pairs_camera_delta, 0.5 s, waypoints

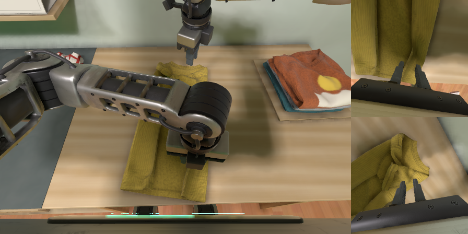R 50 -182 526, 2 41 91, 45 -82 36, 20. L 41 102 410, 0 53 85, 99 12 -8, 30. Base. Head 0 58. Camera 1254, 0 -53 -85

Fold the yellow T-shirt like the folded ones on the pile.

R: position x=+15 y=-3 z=+1 rotation rx=-1.3 ry=-3.2 rz=-4.0 | L: position x=+2 y=+2 z=+1 rotation rx=+0.0 ry=+0.0 rz=-0.1 | base forward=+0 left=+0 turn_left=+0.0
